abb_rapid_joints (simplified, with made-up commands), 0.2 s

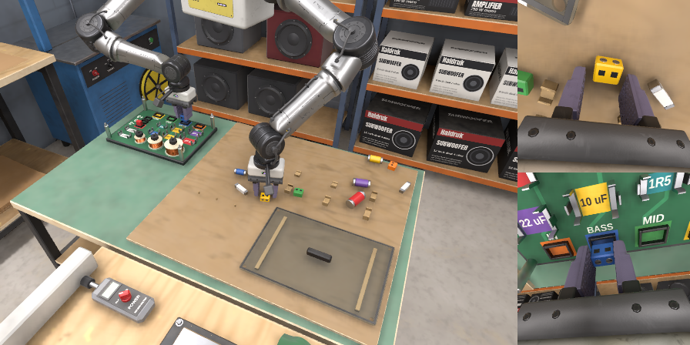R joints 64 11 -106 112 -122 81 -86, 304 34 55, 0 0 -100, 21 -98 0, 25. L joints 63 71 -100 93 77 -55 56, 422 484 27, 0 0 -100, 48 -88 0, 42. Torso joints 509. Base. Camera 1029 918 744, -60 -46 -66, -60 80 0
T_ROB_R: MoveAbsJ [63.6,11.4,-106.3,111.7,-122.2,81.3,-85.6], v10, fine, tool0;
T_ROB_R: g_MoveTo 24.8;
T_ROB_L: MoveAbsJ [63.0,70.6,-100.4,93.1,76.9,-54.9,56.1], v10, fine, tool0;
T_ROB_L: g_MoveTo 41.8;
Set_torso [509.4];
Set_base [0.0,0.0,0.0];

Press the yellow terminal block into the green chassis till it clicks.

T_ROB_R: MoveAbsJ [63.1,11.4,-106.8,110.8,-122.8,80.6,-85.9], v40, fine, tool0;
T_ROB_R: g_MoveTo 0.8;
T_ROB_L: MoveAbsJ [62.5,70.2,-100.5,92.6,76.7,-54.4,56.1], v30, fine, tool0;
Set_base [0.0,0.1,0.0];
